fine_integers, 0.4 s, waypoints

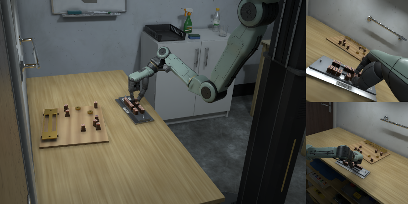R 446 -382 56, 18 16 -97, 98 5 19, 2, tips 19 41 149, 21 70 150, 8 54 75, -13 52 68. Base. Camera 795 1110 774, -26 -86 -43, -96 26 4
44583,-38210,5609,21124,22658,3766,222,1937,4091,14865,2136,7032,15019,847,5415,7533,-1341,5206,6750,0,0,0

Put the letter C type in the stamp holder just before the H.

44391,-38158,5209,21195,22616,3749,0,2016,4813,14630,2232,6312,14758,843,5414,7517,-1340,5216,6753,1,1,-1
